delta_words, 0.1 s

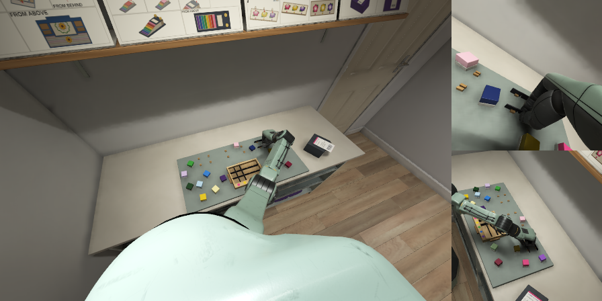R 263 788 658, -1 99 10, -16 -10 98, 0, tips 20 44 149, 23 61 150, 8 52 88, -13 48 79. Base. Camera 826, 0 79 61, 100 0 0

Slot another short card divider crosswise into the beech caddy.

R up 15 near 1t501509497i501496498m500500496r500500496 B500500500
